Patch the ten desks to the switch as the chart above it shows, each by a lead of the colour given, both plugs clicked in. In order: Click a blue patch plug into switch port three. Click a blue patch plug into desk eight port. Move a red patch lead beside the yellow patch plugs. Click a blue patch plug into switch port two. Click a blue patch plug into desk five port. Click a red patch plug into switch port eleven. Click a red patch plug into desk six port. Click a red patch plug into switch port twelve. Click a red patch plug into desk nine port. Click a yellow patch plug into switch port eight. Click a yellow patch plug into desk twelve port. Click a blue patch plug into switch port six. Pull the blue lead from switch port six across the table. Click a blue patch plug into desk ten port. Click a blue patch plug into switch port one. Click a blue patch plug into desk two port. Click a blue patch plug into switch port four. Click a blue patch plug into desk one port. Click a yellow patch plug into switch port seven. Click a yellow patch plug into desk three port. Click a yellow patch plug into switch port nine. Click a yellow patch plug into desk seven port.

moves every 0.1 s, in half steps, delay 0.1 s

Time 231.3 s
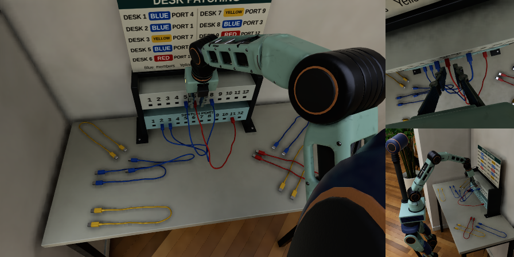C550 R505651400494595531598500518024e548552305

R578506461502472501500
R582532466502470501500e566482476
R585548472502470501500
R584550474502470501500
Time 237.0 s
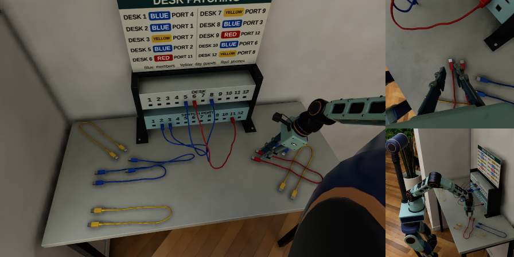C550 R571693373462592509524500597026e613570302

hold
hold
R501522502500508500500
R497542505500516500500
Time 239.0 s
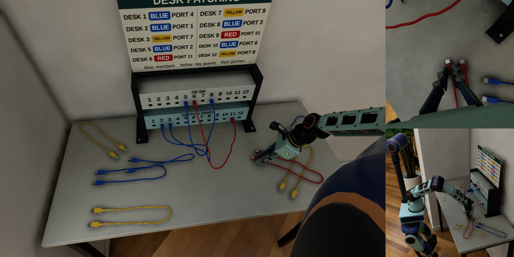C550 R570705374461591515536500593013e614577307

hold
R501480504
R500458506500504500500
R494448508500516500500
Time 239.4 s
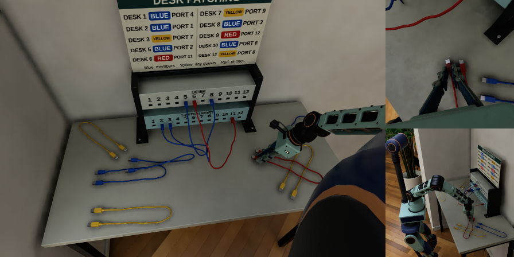C550 R570701375462591515537500593013e613573305

R491452511500528500500
R486458515501532502500
R485462519501534502500
R485466526500536500500
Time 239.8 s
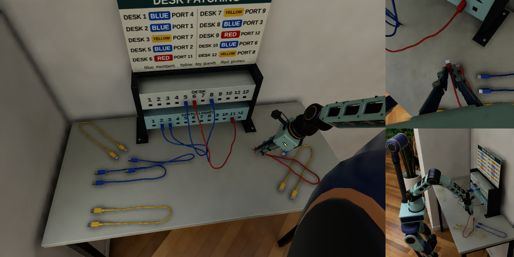C550 R568691378467591524558500582013e605564302

R481468527500536500500
R480470529500534500500
R480472531500534500500
R478476532500536500500
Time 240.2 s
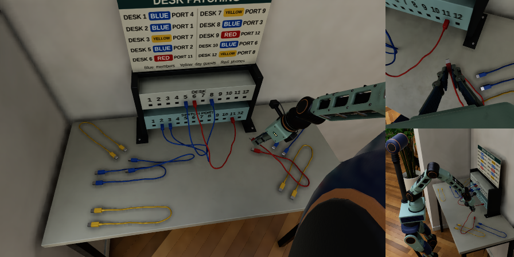C550 R563684384474591532578500563013e593557302

R476478532500536500500
R478480536500534500500
R478482536500536500500
R478486538502536499500
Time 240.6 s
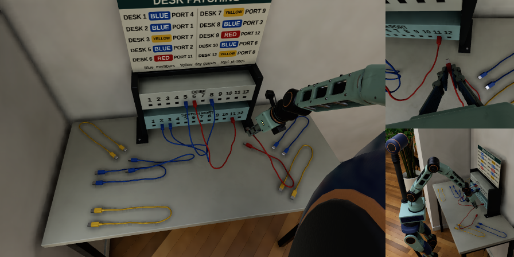C550 R559681391482591536590501543013e582554304

R477492541502536499500
R479502540500532500500
R483512539499526498500
R489522533501516498500
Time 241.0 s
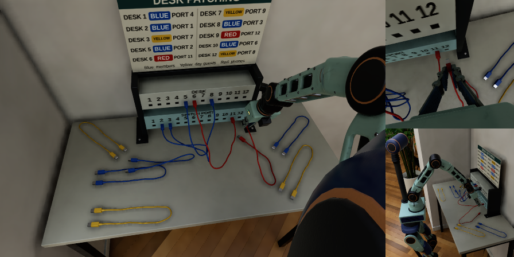C550 R554680401493592540599500517013e563555310

R493526525502506499500
R497520518
R498510513
R499506509
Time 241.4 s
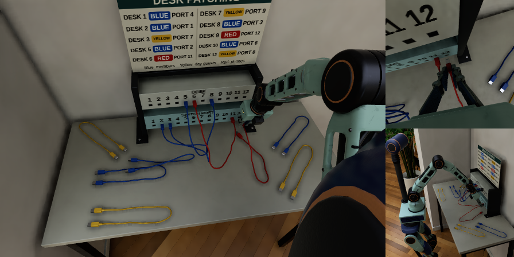C550 R553685405494591540599500514013e561559315

R500502506
R501500504
hold
hold
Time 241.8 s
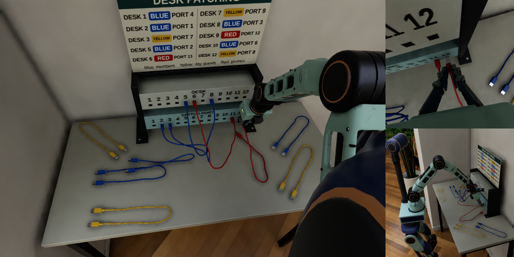C550 R553685406494591541599500514013e561559315

R499502502
R499504504502500501500
R500506506
R500506508
R500506508
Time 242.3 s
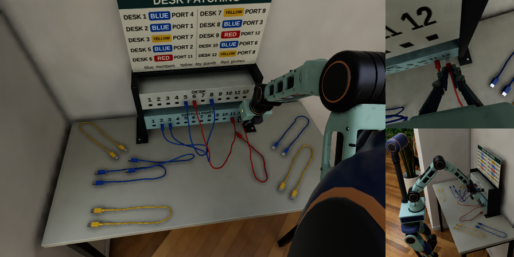C550 R553686407494591542599500514013e562560316

R500506508
R500502508
R499500509
R497498511
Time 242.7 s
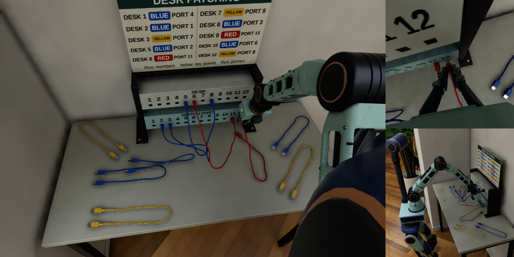C550 R553687409494591541599500514013e562561317

R498498515
R498498520
R497498524
R496500528
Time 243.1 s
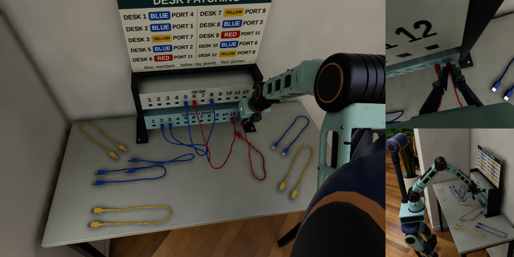C550 R553687410494591540599500514013e561562319

R497500530
R497500524
hold
R498500515
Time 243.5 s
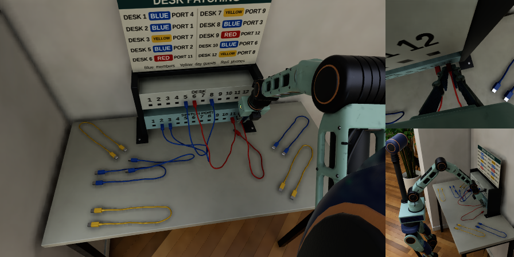C550 R552687412494592539599500514013e561564320

R500500506
R501500502
R502500499
R501498498
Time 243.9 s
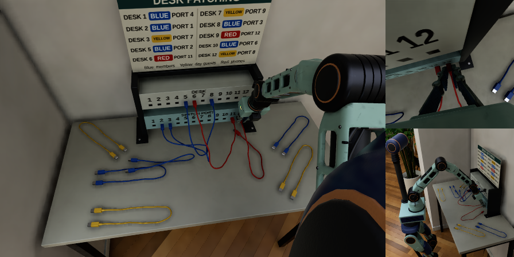C550 R552687412494591541599500514013e561563319

hold
hold
R501498496
R500498494
R502498493
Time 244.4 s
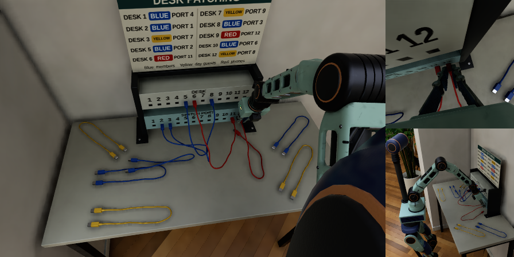C550 R552687412494591542599500514013e561562319

hold
hold
R502498493500500500511
hold
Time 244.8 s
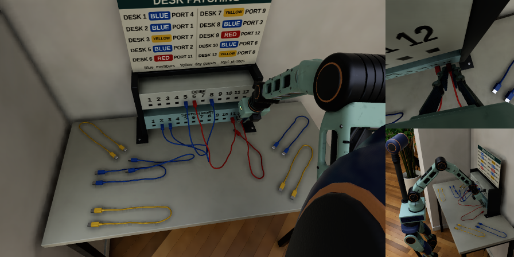C550 R552687412494591542599500514014e562562319

hold
hold
R501490496
R504470484
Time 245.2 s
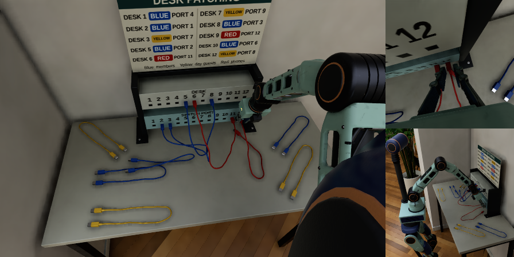C550 R553687411494591542599500514024e562562318

R510452470504492501500
R521448458513482502500
R534456454518476503503
R539470457516476505500
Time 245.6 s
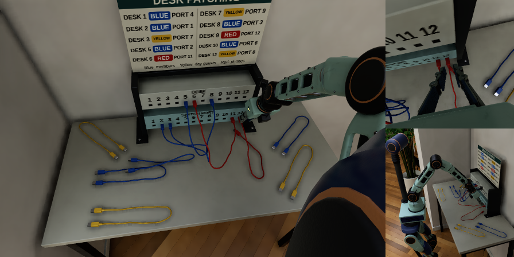C550 R556677404489587547597500523024e568555310

R538482461514476506500
R541494462514476506500
R541504464512478507500
R542516466513476509500
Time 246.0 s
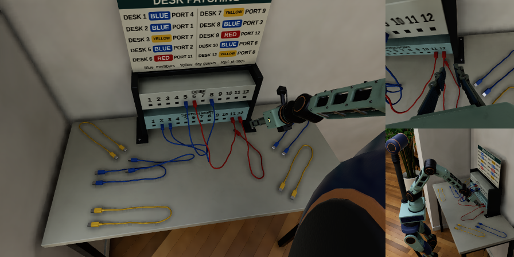C550 R565673395477581554592500539027e592553297

R534540475516472510500
R524560489518472511500
R504568501518474511500
R490564507516478510500
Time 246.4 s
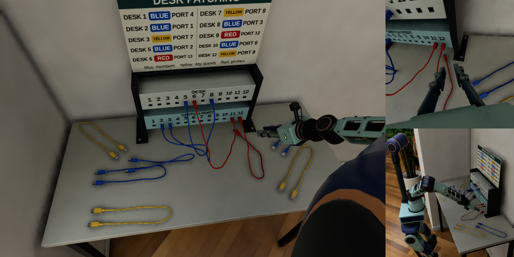C550 R571685391458571557581500559027e627578290

R482554510509486508500
R482540510
R487520504
R496504501500500500500
